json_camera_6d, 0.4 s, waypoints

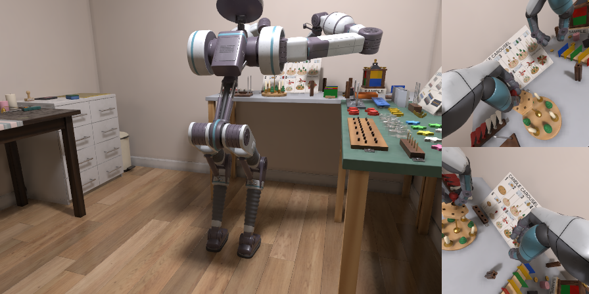R 588 -608 2106, 2 97 26, -11 -25 96, 24, tips 21 36 153, 34 80 154, 9 80 154. L 367 -587 2124, 5 94 34, -54 31 -78, 0, tips 22 -50 151, 34 -73 154, 8 -67 152. Base. Camera 1032, -2 -97 -26
{"right": {"position": [0.588, -0.608, 2.106], "rotation": [-0.994, 0.047, -0.101, -0.110, -0.255, 0.961], "gripper": 0.024, "thumb": [0.021, 0.036, 0.153], "index": [0.034, 0.080, 0.154], "middle": [0.009, 0.080, 0.154]}, "left": {"position": [0.367, -0.587, 2.124], "rotation": [0.837, 0.145, -0.528, -0.544, 0.315, -0.778], "gripper": 0.000, "thumb": [0.022, -0.050, 0.151], "index": [0.034, -0.073, 0.154], "middle": [0.008, -0.067, 0.152]}, "base": [0.000, 0.000, 0.000]}

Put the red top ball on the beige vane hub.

{"right": {"position": [0.588, -0.608, 2.105], "rotation": [-0.994, 0.047, -0.101, -0.110, -0.255, 0.961], "gripper": 0.025, "thumb": [0.021, 0.036, 0.153], "index": [0.034, 0.081, 0.154], "middle": [0.009, 0.081, 0.154]}, "left": {"position": [0.366, -0.582, 2.127], "rotation": [0.837, 0.117, -0.535, -0.545, 0.270, -0.794], "gripper": 0.000, "thumb": [0.023, -0.058, 0.149], "index": [0.032, -0.064, 0.151], "middle": [0.008, -0.065, 0.151]}, "base": [0.000, 0.000, 0.000]}
